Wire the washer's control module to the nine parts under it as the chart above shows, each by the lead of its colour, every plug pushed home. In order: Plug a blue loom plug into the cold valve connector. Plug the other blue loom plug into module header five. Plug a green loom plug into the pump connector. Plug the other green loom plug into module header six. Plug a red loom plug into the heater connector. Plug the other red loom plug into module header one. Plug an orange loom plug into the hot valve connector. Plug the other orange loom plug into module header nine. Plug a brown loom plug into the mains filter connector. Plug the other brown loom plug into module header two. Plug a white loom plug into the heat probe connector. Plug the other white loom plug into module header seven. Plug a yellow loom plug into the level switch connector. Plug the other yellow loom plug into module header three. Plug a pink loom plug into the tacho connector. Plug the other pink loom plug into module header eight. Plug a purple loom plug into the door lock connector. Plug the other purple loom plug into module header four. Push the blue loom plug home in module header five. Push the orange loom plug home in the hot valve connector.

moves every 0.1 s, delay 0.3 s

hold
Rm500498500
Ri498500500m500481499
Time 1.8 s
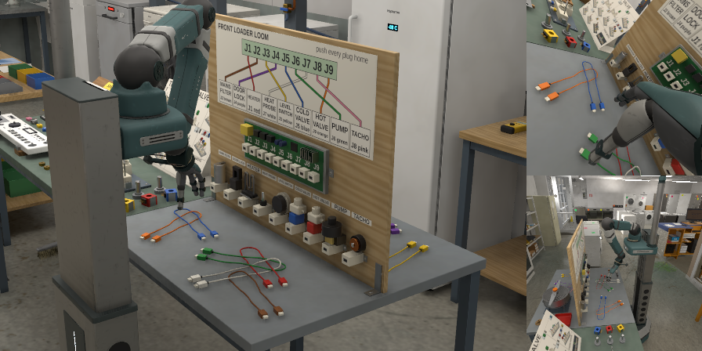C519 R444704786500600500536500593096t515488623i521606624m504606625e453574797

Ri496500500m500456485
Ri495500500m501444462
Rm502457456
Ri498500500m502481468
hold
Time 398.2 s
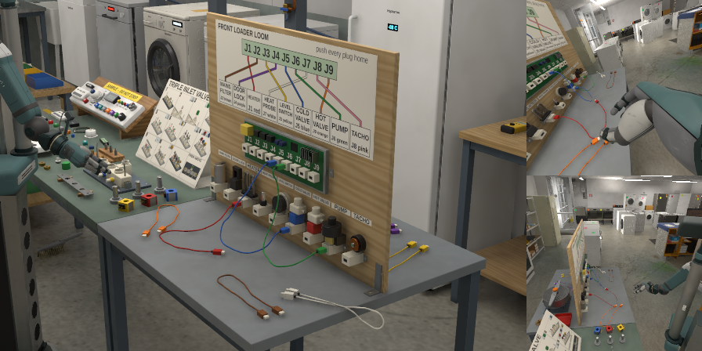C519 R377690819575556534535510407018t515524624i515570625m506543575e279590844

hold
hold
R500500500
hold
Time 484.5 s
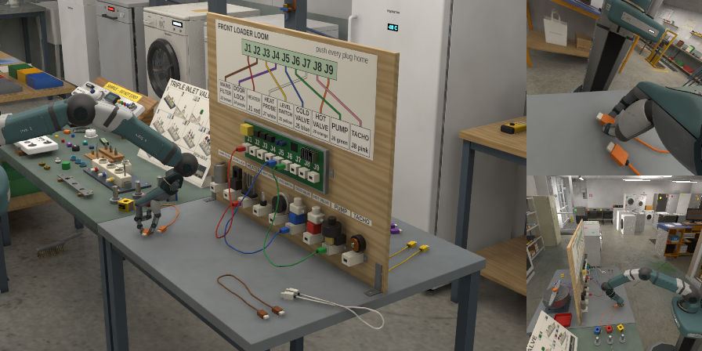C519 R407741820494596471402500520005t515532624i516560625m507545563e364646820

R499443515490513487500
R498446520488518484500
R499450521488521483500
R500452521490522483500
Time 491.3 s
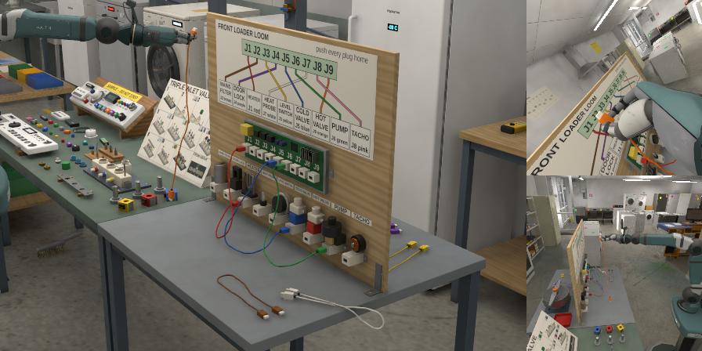C519 R445595829572518567567505426005t518532624i517560625m507545563e299588808

B500500495
B500500485
B500500472
R500500498 B499500460
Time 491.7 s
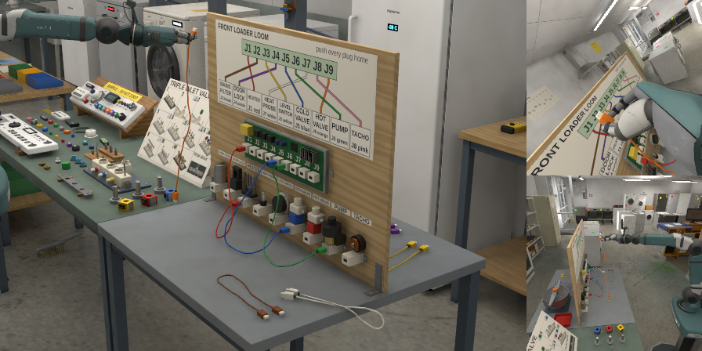C519 R445595829572518567567505426005t517532624i517560625m507545563e299588808

B499500450
B499500442
R500500499 B500500434
B500500429
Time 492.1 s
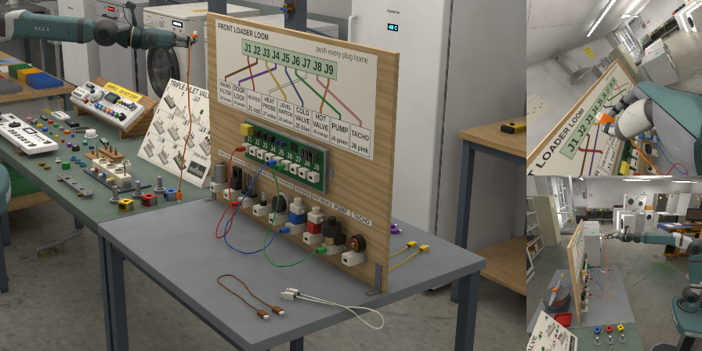C519 R447595816577518561561505421005t516533624i517560625m507545563e299588805

B499500425
R500500499500500500500 B499500423
B499500423
B499500425
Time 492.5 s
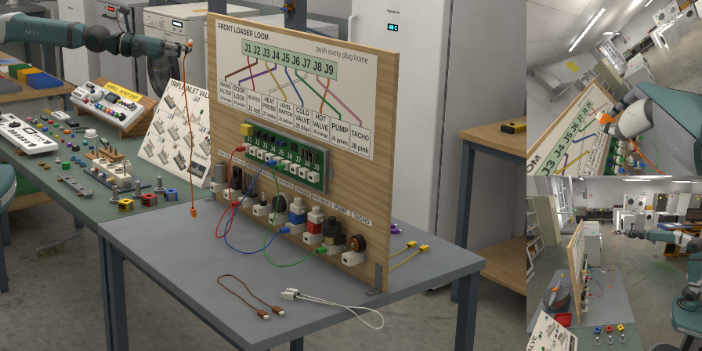C519 R445595776589518542542505409005t516533624i517560625m507545563e299588800

R500500500 B499500428
B499500434
B499500441
B500500450
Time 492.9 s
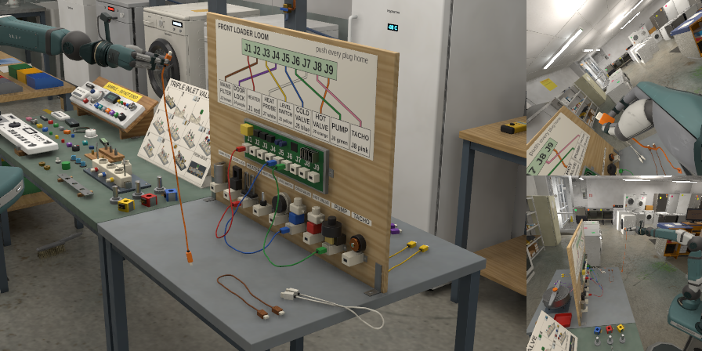C519 R436595741596518523523505403005t516533624i517560625m507545563e298588793

R500500501 B500500460
B500500472
B499500483
R500499501 B501500492
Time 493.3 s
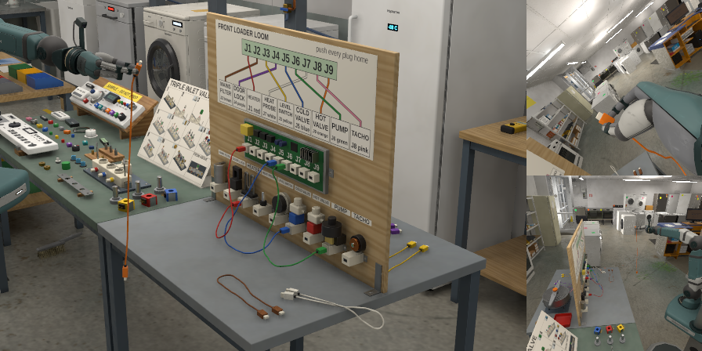C519 R420595709598518504503505400005t516533624i517560625m507545563e295588787

B509500488
B522499474
R503502497 B535499456
B545498445
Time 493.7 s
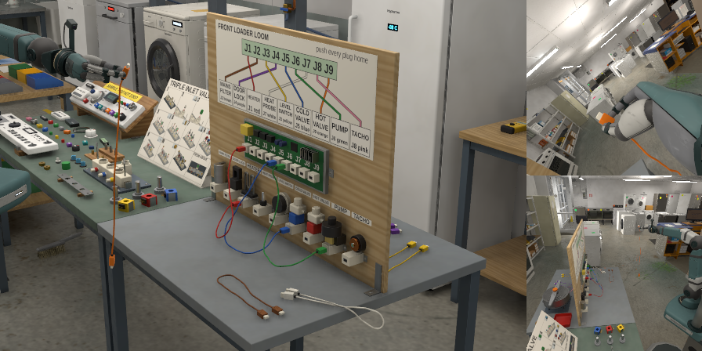C519 R416594702598518499499505400005t516533624i517560625m507545563e294588786

R501501498 B551497436
B553497432
Rt503517494 B551497436
B545497444
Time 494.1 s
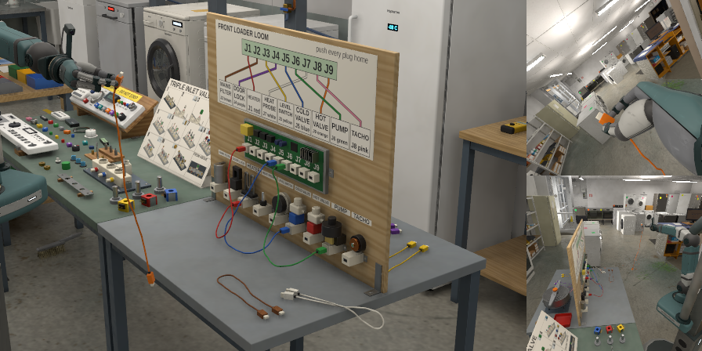C519 R415595675597518486484505401005t516533624i517560625m507545563e305588777

B536498455
R498498502 B524499471
B510499488
R499498503
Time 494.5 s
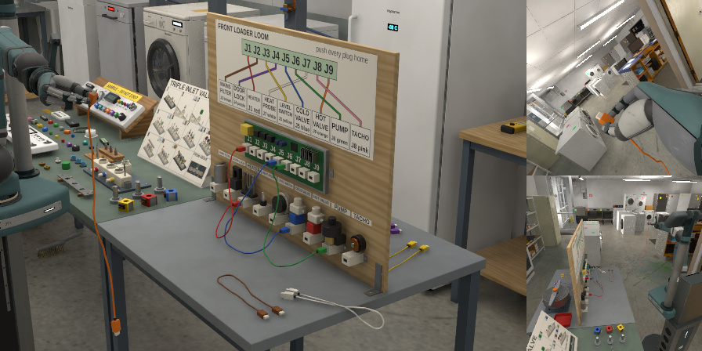C519 R408595639593518467466505406005t517533624i517560625m507545563e319588760

hold
hold
hold
R500500500
